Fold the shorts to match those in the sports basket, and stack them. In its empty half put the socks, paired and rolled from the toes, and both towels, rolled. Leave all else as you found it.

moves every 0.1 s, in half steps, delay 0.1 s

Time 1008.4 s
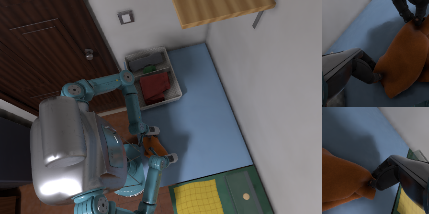C568 R491804283480598494593521531006t516530625i521550626m505552626e459756207 L466805322480598493407479469006t515470624i520450625m503450625e432734385

R511462504 L519458506
R513462504501500498500 L521458507
R515462505 L523460507e515472507
R517462505 L527460509501500498500
R518462504499500497500 L530462510
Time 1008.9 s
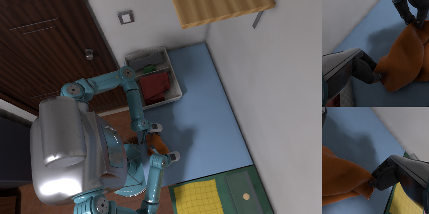C568 R495793284481598494593520531006t516530625i521550626m505552626e464754209 L472793323481598494407480469006t515470624i520450625m503450625e436727388

R520462504 L532462510
R520464504 L534464513501500498500
R522466505501500498500 L536466514
R522468505 L536468512
R525468506501500498500 L538468512501500498500
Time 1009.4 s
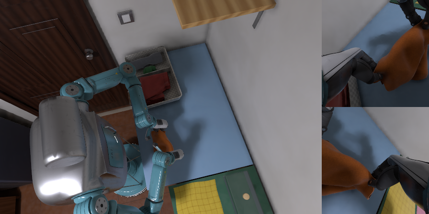C568 R500785285482598494593519531006t516530625i521550626m505552626e467752211 L480784326482598494407481469006t515470624i520450625m503450625e437723389

R525472506 L538472512e511474504
R525474506501500498500 L539476515501500498500
R527476507 L537478514501500498500
R529480507501500496500 L538478512501500496500
R532480510 L540480513501500496500
